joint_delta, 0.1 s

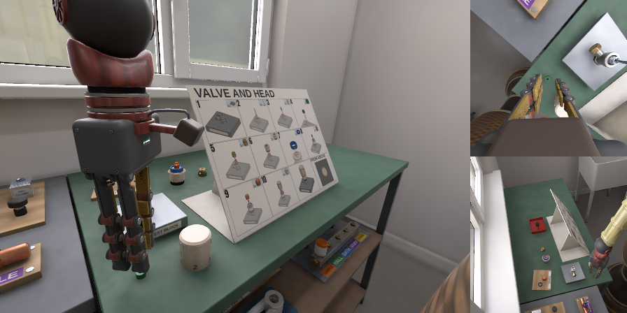R joints 15 15 42 104 0 20 -36, 463 -113 831, -1 0 -100, 37 -93 0, 30. Torso joints 249. Base. Camera 241 48 1046, 42 -85 -31, -89 -45 4

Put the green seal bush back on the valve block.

R500506504497505491495500
